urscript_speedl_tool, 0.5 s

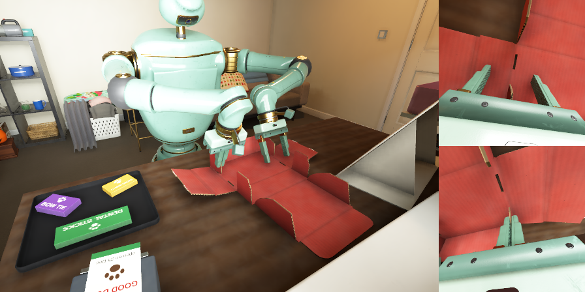R 2 355 596, -16 95 27, -86 0 -51, 2. L 201 386 692, 24 89 -39, -85 0 -52, 81. Base. Camera 404, 0 45 89, 100 0 0

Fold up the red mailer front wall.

speedl(in_tool([-0.001, -0.001, 0.001, 0.01, 0.01, 0.01]), a=5) # right
rq_move(173) # right
speedl(in_tool([-0.001, -0.001, -0.002, 0.01, 0.23, 0.00]), a=5) # left
rq_move(68) # left
set_base([0.000, 0.000, 0.000])
